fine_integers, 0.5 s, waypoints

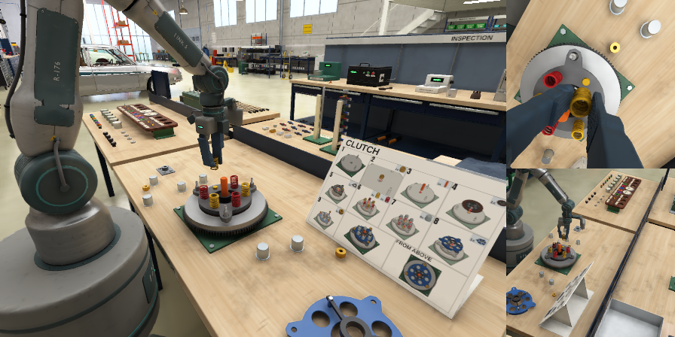R 395 182 167, -1 0 -100, 76 65 0, 25. Base. Camera 269 -588 494, 28 86 -42, 95 -31 -1
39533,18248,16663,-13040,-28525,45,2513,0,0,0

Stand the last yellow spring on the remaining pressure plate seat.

39320,18572,10733,-13043,-28529,63,43,-14,16,1
